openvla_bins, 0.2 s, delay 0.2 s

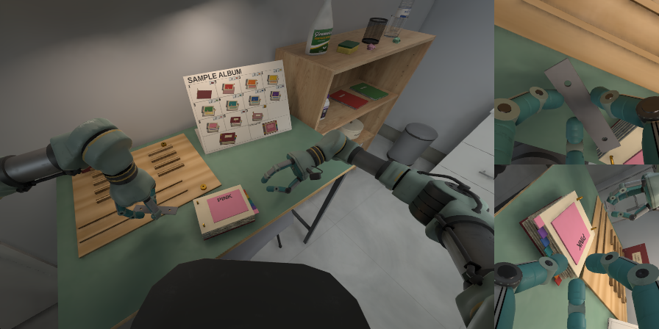R 62 55 593, -88 48 0, -48 -87 10, 21, tips 0 -18 146, 16 10 147, -16 9 147. L -267 125 529, 0 69 73, 4 -73 68, 29, tips 0 24 147, 18 -12 146, -17 -12 146. Base. Camera 560, 0 -69 -73

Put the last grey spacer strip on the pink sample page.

128 128 128 128 128 128 37 128 128 128 128 128 128 128 128 128 152 126 132 128 178 180 25 128 128 128 128 128 128 128 128 128 128 128 128
